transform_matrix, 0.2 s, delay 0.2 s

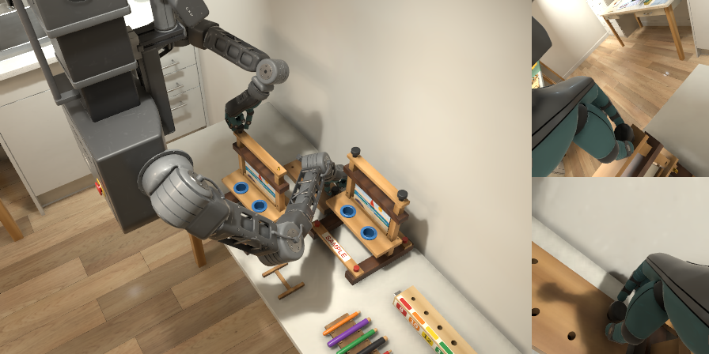R 615 -67 51, 0 0 -100, 100 7 0, 22, tips 15 21 124, 15 73 125, 6 43 74, -10 40 66. L 371 122 315, 0 0 -100, 94 -34 0, 13, tips 15 -28 124, 15 -66 125, 7 -45 63, -11 -43 55. Base. Camera -153 -947 1366, 34 59 -73, 85 -52 -3
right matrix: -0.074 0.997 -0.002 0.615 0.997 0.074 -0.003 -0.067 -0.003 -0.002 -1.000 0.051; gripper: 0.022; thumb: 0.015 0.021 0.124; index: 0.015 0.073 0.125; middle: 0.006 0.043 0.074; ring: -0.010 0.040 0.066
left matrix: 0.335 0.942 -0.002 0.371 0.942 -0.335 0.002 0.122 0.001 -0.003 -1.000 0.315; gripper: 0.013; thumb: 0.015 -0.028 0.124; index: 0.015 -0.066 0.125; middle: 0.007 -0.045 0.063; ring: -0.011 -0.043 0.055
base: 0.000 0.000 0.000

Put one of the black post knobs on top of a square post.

right gripper: 0.013; thumb: 0.015 0.026 0.124; index: 0.015 0.064 0.126; middle: 0.006 0.043 0.075
left matrix: 0.334 0.943 -0.001 0.371 0.943 -0.334 0.004 0.122 0.003 -0.002 -1.000 0.314; gripper: 0.019; thumb: 0.015 -0.024 0.124; index: 0.015 -0.070 0.125
